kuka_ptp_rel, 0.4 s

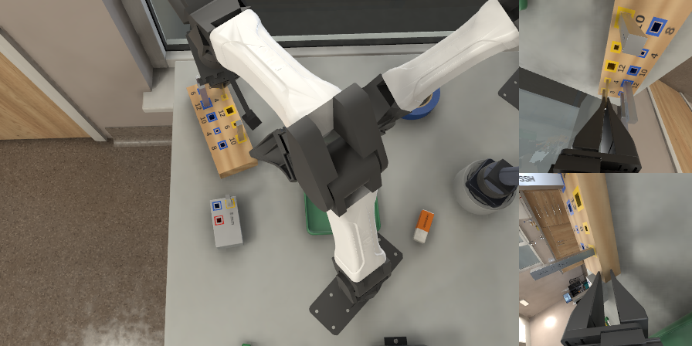R joints 65 44 87 -6 91 -89, 363 250 35, 35 74 -58, -25 -52 -82, 17. L joints 11 27 78 54 85 -14, 492 210 90, 33 -16 -93, 43 90 0, 3. Camera 161 441 812, 21 -20 -96, -72 -69 -1

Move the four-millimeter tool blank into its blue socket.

R: GRIP(16.0)
L: PTP_REL {A1 -3.69, A2 2.29, A3 -9.69, A4 12.93, A5 -3.94, A6 -3.20}
L: GRIP(0.0)
